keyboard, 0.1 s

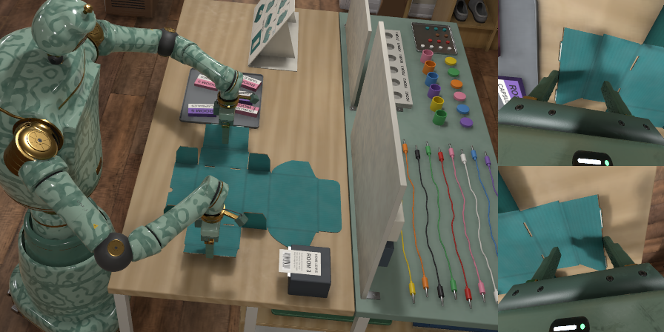R -18 1414 1066, 1 100 2, -7 2 -100, 79. L 14 1415 1522, 0 100 -2, -7 -2 -100, 80. Base. Camera 1476, 4 72 69, 100 -6 0

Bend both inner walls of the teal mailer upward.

R> x1 L> x1
